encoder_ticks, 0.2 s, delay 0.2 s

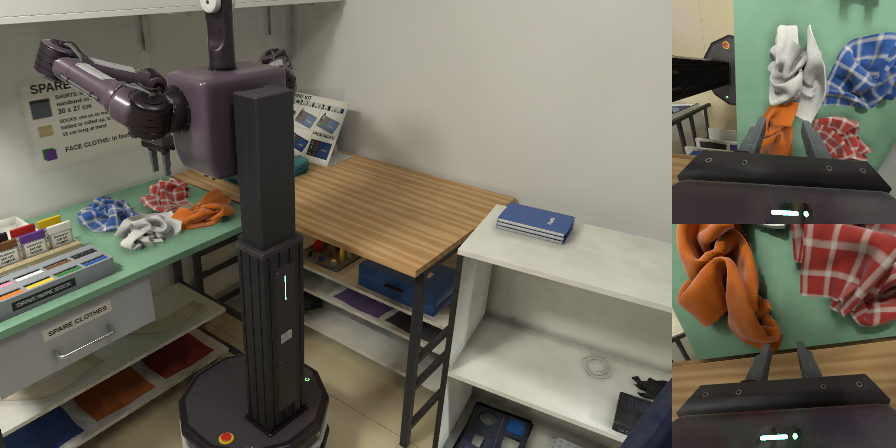R joints 98 46 -119 106 -67 -1 60, 446 -215 912, 0 -1 -100, 100 -1 0, 36. L joints 114 21 -110 121 -69 13 104, 358 39 1023, 0 0 -100, 100 8 0, 50. Torso joints 789. Base. Camera -1183 962 1661, 59 -68 -43, -75 -66 2
3168,2567,695,3256,1289,2038,2726,36,3347,2284,796,3427,1267,2201,3228,50,789,0,0,2048

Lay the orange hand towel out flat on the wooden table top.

3140,2567,686,3218,1305,2044,2705,33,3347,2284,795,3426,1268,2202,3227,50,789,0,0,2048
